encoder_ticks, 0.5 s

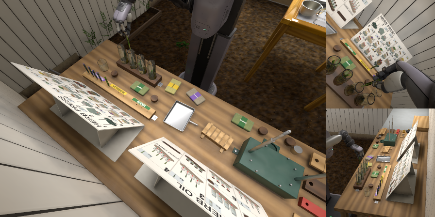R joints 141 68 66 119 89 78 -129, 458 -194 224, 0 0 -100, 100 0 0, 1, tips 13 32 105, 20 43 106, 5 48 106, -8 35 50. Torso joints 660. Base. Camera 863 277 652, -40 -28 -87, -58 82 0
3657,2816,2795,3404,3065,2932,577,1,13,32,105,20,43,106,5,48,106,-8,35,50,660,0,0,2048

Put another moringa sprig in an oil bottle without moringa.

3621,2846,2758,3454,3000,2887,609,1,14,37,103,20,42,105,5,43,104,-8,35,51,660,0,0,2048
